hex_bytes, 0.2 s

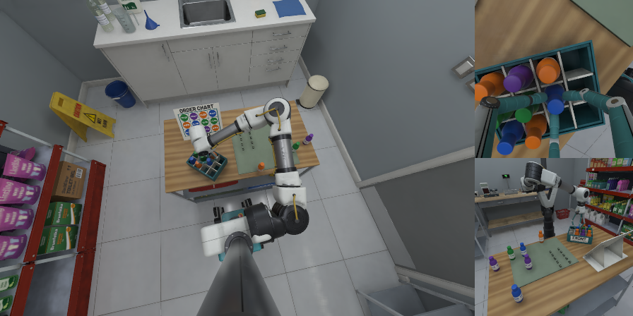R -184 942 361, 0 100 -4, 24 -4 -97, 28, tips 0 -18 199, 19 11 200, -17 11 200. Base. Camera 1854, 0 93 37, 100 0 0

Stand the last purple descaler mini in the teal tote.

8A17E86EA800800800C278007D18008228138007DE8147FF800800800
